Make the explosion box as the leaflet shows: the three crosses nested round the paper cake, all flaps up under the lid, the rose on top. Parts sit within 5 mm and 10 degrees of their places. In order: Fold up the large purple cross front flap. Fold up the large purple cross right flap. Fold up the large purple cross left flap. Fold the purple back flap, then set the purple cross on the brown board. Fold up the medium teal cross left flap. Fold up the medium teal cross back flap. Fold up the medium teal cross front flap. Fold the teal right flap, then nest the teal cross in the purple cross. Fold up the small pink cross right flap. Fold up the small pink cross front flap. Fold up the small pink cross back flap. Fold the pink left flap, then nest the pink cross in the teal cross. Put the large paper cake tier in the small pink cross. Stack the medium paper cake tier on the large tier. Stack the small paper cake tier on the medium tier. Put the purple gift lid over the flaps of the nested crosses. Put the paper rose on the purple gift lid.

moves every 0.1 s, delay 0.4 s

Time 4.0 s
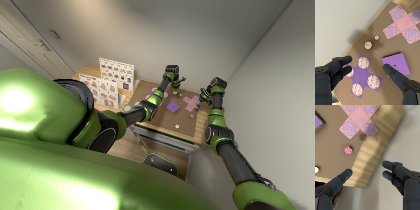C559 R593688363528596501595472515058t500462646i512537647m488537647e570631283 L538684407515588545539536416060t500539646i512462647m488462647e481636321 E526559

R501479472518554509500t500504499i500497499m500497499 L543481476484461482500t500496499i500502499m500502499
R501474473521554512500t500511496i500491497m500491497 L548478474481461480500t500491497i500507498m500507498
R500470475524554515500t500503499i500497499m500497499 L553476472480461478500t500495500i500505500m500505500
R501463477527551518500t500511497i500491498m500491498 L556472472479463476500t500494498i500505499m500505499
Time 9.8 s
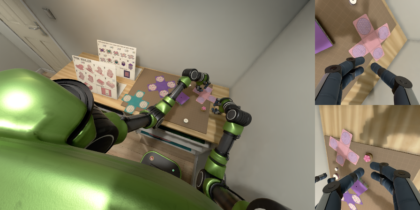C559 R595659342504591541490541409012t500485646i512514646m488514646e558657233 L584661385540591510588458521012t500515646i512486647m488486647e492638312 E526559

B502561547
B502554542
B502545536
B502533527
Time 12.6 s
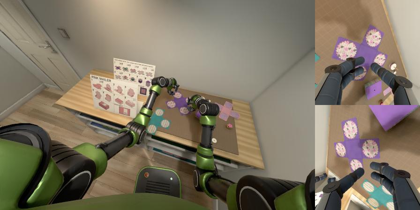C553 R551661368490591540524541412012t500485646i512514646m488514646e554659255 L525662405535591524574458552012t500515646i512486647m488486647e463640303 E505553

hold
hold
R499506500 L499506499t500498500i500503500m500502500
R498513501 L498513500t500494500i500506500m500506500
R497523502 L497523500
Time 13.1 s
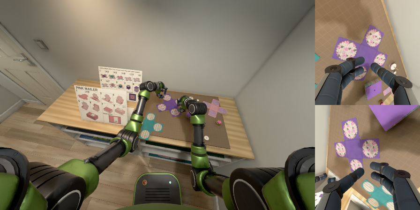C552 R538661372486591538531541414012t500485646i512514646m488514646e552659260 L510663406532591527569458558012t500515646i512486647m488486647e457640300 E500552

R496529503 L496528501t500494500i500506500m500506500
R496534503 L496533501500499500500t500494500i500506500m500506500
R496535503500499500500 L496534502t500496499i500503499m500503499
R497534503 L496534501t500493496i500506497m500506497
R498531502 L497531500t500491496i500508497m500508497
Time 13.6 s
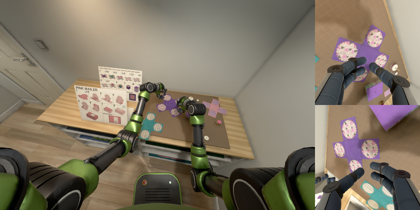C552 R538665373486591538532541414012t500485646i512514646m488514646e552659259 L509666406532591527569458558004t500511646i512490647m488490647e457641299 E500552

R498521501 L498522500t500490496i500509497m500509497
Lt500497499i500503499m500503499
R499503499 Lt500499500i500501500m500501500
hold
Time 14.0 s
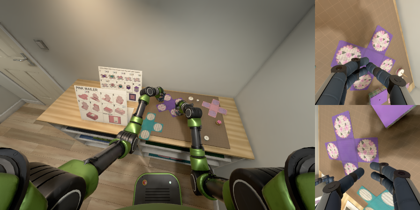C552 R537677374486591538532540414012t500485646i512514646m488514646e552660256 L508678407532591527569458559000t500505645i512495646m488495646e456642298 E500552

hold
R500499499
Lt500499499
hold
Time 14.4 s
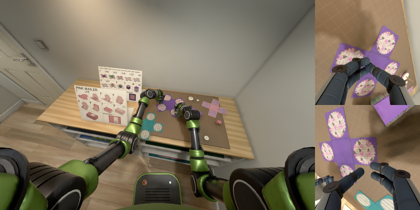C552 R536682375486591538532541414012t500485646i512514646m488514646e552660254 L508684408532591527569458559000t500504645i512496646m488496646e456642298 E500552

R500498500
L500499500t500498499i500502499
Lm500502499
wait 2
Lt500497499i500502499
hold
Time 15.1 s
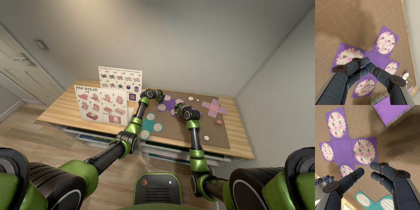C552 R536682375486591538532541415012t500485646i512514646m488514646e552660255 L508684408532591527569458559000t500505645i512496647m488496647e456642298 E500552

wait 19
R500505499 L499505498
R500511499 L499511498
R500519498 L499519498
R500523498 L499524499
R500526498 L500527499
R500526498 L500527499
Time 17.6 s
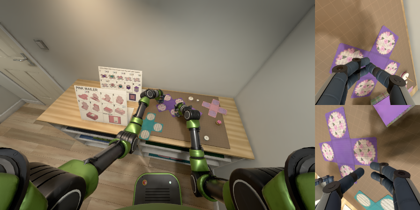C552 R536682375486591538532541415012t500485646i512514646m488514646e552660255 L508684408532591527569458559000t500505645i512496646m488496646e456642298 E500552

R500522499 L500525499
R499516501 L500522498
R499509503 L499516499
R498504504 L499513498
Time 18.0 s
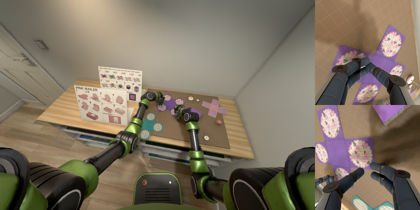C552 R536690375486591538532541414012t500485646i512514646m488514646e552660253 L508692408532591527569458559000t500505645i512496646m488496646e456642298 E500552

R498502506 L500513498
R497501507
R498500506 Lt500494498i500500501m500500501
Lt500490496i500503500m500502500
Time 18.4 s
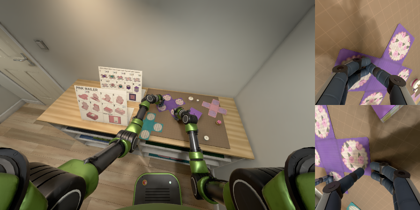C552 R536696376486591538532541415012t500485646i512514646m488514646e552660253 L508698408532590528569457559000t500505645i512499645m488498645e456641300 E500552

Lt500488495i500504499m500504499
hold
Ri500498500m500498500 Lt500489495
Li500503499m500503499
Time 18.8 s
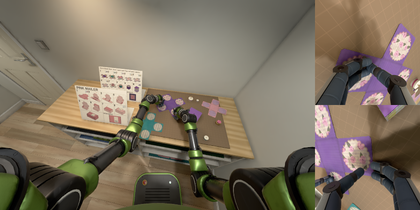C552 R536696378486591538532541415013t500485646i512515647m488515647e552660256 L508698409533590528569457559000t500506645i512500644m488500644e456641301 E500552

hold
Ri500497500m500497500
L500511498
R500500502i500497499m500497499
R500498502
R499495502501500501500i500497499m500497499 L500510498
R499490503502500501500
R499485503503500501500
R498480505503500501500i500496499m500496499
R497475508i500495498m500495498
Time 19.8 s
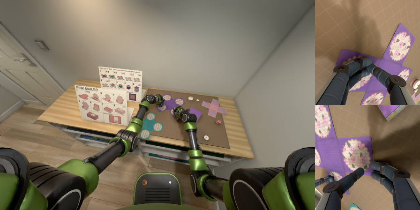C552 R536696378486592538532540414013t500485646i512515647m488515647e552660256 L508698409533590528569457559000t500506645i512500644m488500644e456640301 E500552

R495471512
R493469517
R491471522i500495498m500494498
R489474527500500500500
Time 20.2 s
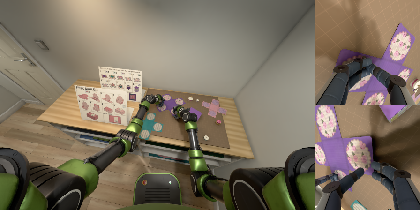C552 R536692378485591540532542415014t500485646i512516647m488516647e552660256 L508698409533590528569457559000t500506645i512500644m488500644e456640301 E500552

R488479530499500500500i500496499
R487485532498500499500
R486489534498500499500i500500501m500500501
R486495535497500499500i500502502m500502502
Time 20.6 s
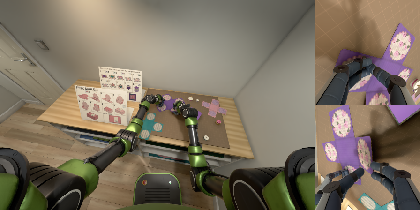C552 R534682383485590540532543416012t500485646i512514646m488514646e551659262 L508698410532590528569457559000t500506645i512500644m488500644e456640301 E500552

R486499536497500499500i500504502m500504502
R486505535496500499500i500505502m500505502
R487509534495500498500i500506502m500506502
R488514532495500498500i500507503m500506503
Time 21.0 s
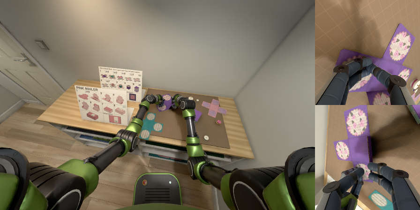C552 R530676393485591539532542415007t500485646i512509644m488509644e550656274 L508698409533590528569457559000t500506645i512500644m488500644e456640301 E500552

R489519529494500498500i500507503m500507503
R490524526493500497500i500507503m500507503
R491527524493500497500i500502500
R493527520492500497500i500499499
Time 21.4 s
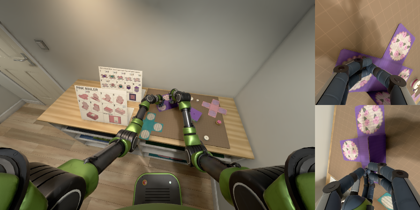C552 R526676404487593535533538413008t500485646i512510645m488510645e548651286 L508698409533590528569457559000t500506645i512500644m488500644e456641301 E500552

R495526515493500497500i500498499m500501500
R497522509494500498500
R498516505496500498500m500500499
R499510502m500499499
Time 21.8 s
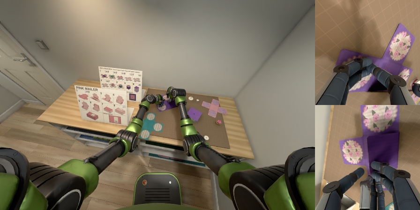C552 R522683413489596528534530411014t500485646i512516648m488516648e545644297 L508698409533590528569457559000t500506645i512500644m488500644e456641300 E500552

Rm500499499
hold
Rm500498500
Rm500497500
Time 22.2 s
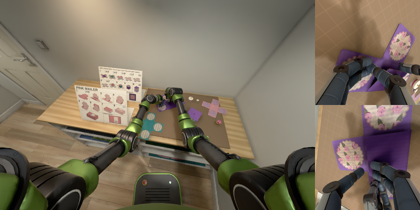C552 R521691417492598520535522409014t500485646i512515647m488516648e544639304 L508698409533590528569457559000t500506645i512500644m488500644e456641300 E500552

R500500499
R502491494502500501500
R505481486504501502500m500497499
R510472475506501503500m500499500
R514470466507500503500
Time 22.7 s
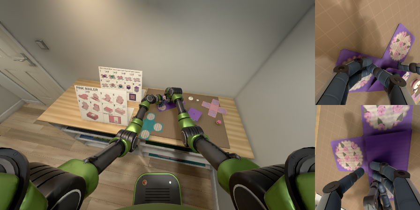C552 R521691418493598519535521409013t500485646i512514647m488516647e543638305 L508698409533590528569457559000t500506645i512500644m488500644e456641301 E500552

R519475460m500501500
R523483459501500500500
R528492464494500497500
R529499471488500496500
